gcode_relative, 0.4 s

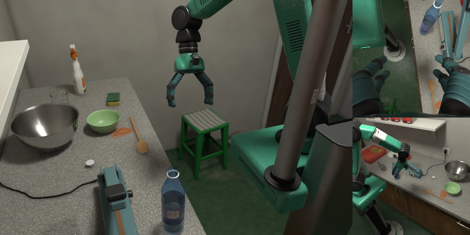R 255 280 290, -41 9 -91, 10 99 5, 103, tips 18 -60 147, 18 59 147, -18 59 147, -18 -59 147. Camera -466 581 710, 80 -28 -52, -33 -94 0

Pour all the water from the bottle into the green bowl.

G91 G1 X-54.5 Y40.5 Z-63.2 A2.8 B20.5 C-3.9 S104.0
